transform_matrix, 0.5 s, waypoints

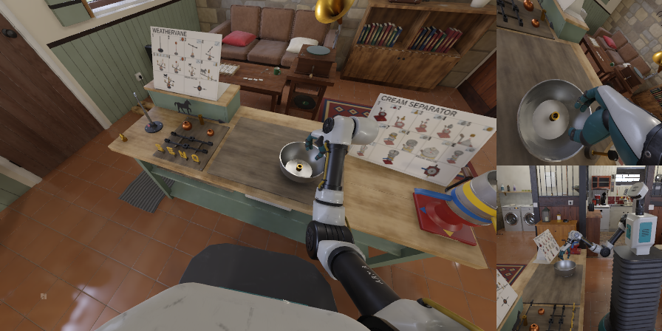R 573 -172 159, 0 0 -100, 89 46 0, 41, tips 14 19 124, 23 75 126, 6 75 125, -10 40 66, -22 39 60. Base. Camera 85 10 677, 59 11 -80, 17 -99 -1
matrix: -0.458 0.889 -0.005 0.573 0.889 0.458 -0.001 -0.172 0.001 -0.005 -1.000 0.159; gripper: 0.041; thumb: 0.014 0.019 0.124; index: 0.023 0.075 0.126; middle: 0.006 0.075 0.125; ring: -0.010 0.040 0.066; little: -0.022 0.039 0.060
base: 0.000 0.000 0.000

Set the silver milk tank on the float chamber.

matrix: -0.480 0.877 -0.002 0.580 0.877 0.480 0.001 -0.142 0.002 -0.001 -1.000 0.132; thumb: 0.015 0.019 0.124; ring: -0.010 0.040 0.065; little: -0.021 0.039 0.059
